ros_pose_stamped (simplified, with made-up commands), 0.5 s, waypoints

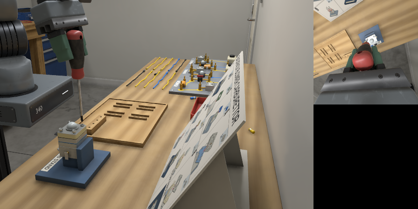R 409 -247 1091, 29 -10 -95, -32 -95 0, 33. Base. Camera 707 -832 1221, -18 92 -36, 98 20 1
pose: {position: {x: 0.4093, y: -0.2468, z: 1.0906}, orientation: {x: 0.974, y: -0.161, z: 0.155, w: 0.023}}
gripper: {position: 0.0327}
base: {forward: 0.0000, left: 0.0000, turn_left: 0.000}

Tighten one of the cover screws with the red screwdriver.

pose: {position: {x: 0.4133, y: -0.2584, z: 1.0900}, orientation: {x: 0.907, y: 0.390, z: 0.146, w: -0.059}}
gripper: {position: 0.0000}
